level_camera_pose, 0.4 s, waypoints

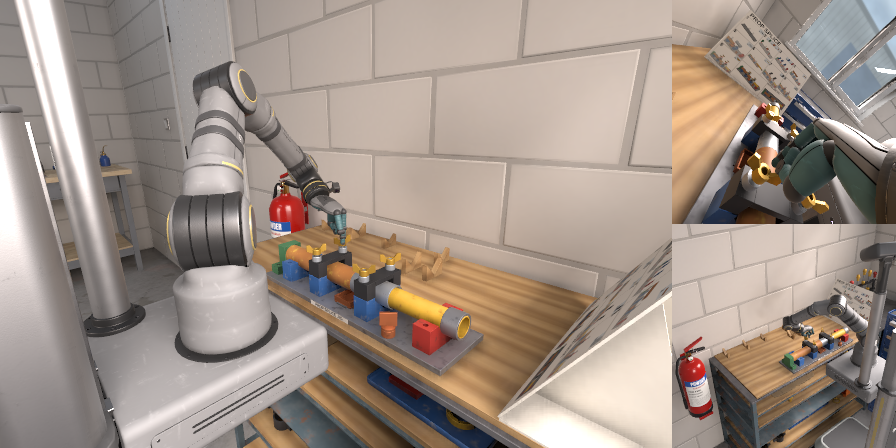R 3 269 779, 18 96 -21, 44 -27 -86, 0, tips 18 37 67, 15 40 105, 5 37 63. Base. Camera 411, -1 28 96, 100 4 0
R501567445518596479544473414000t500500500i500500500m500500500 B500500500

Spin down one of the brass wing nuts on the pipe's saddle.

R499567454518596480543474414000m500500501
